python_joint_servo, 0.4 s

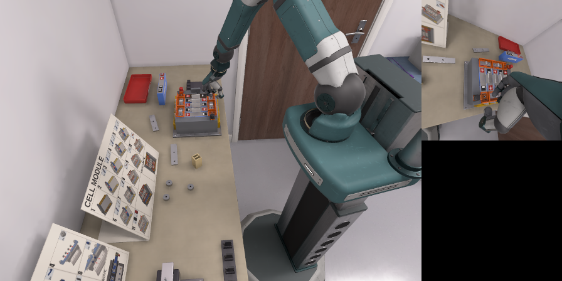R joints 67 43 110 8 -12, 261 -448 223, -24 23 -94, 52 -79 -33, 17, tips 17 24 107, 17 69 107, 6 44 75. Torso joints 886. Base. Camera 495 425 936, -16 -65 -74, -97 25 -1
arm.servo_j([1.165, 0.758, 1.920, 0.145, -0.214])
arm.gripper.move(0.017)
arm.move_thumb(0.017, 0.024, 0.107)
arm.move_index(0.017, 0.069, 0.107)
arm.move_middle(0.006, 0.044, 0.075)
torso.move(0.886)
base.move(0.000, 0.000, 0.000)

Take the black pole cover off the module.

arm.servo_j([1.165, 0.732, 1.926, 0.164, -0.214])
arm.move_thumb(0.017, 0.025, 0.107)
torso.move(0.844)
base.move(0.000, 0.000, -0.001)
